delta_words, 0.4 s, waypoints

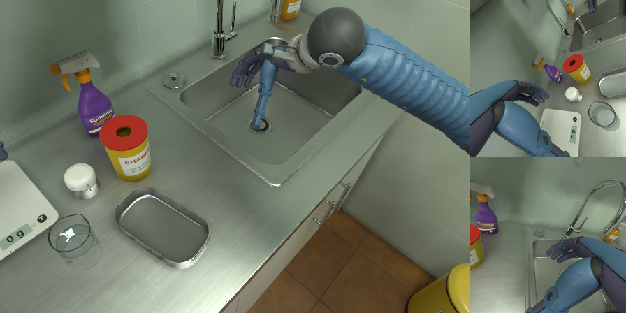R 53 482 526, -38 91 -16, -26 6 96, 116, tips 15 -27 139, 23 111 142, 6 111 142, -11 112 137. L -329 417 249, 0 100 0, 3 0 -100, 116, tips 15 27 139, 23 -111 142, 6 -111 142, -11 -112 137. Camera 671, 5 78 62, 100 -6 0

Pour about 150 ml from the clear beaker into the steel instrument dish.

R left 55 down 22 near 81 tipnear 3 ccw 5 tipleft 10 L near 1 tipaway 0
